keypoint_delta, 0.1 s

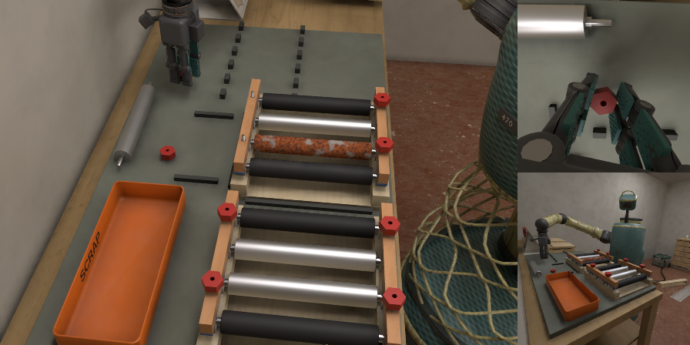R -166 739 1100, 0 100 0, 37 0 93, 27. Base. Camera 814, 0 69 73, 100 0 0

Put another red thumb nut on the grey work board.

R501523501508499523490499473 B500500500
